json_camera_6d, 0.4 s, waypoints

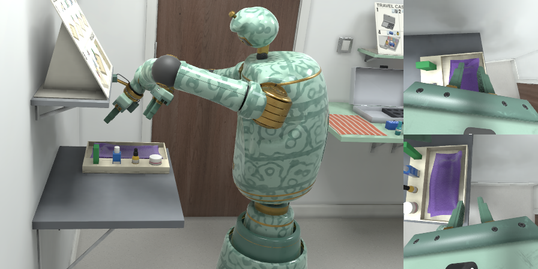R -211 -78 1795, -57 82 8, -39 -35 85, 30. L -333 -60 1654, -68 65 35, 17 -33 93, 30. Base. Camera 679, 8 -94 -34
{"right": {"position": [-0.211, -0.078, 1.795], "rotation": [-0.727, -0.453, -0.516, -0.388, -0.350, 0.853], "gripper": 0.030}, "left": {"position": [-0.333, -0.060, 1.654], "rotation": [-0.717, -0.688, -0.111, 0.169, -0.325, 0.930], "gripper": 0.030}, "base": [0.000, 0.000, 0.000]}

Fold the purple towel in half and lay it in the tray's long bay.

{"right": {"position": [-0.212, -0.077, 1.794], "rotation": [-0.728, -0.452, -0.515, -0.387, -0.349, 0.854], "gripper": 0.030}, "left": {"position": [-0.333, -0.060, 1.655], "rotation": [-0.717, -0.688, -0.110, 0.168, -0.325, 0.931], "gripper": 0.030}, "base": [0.000, 0.000, 0.000]}
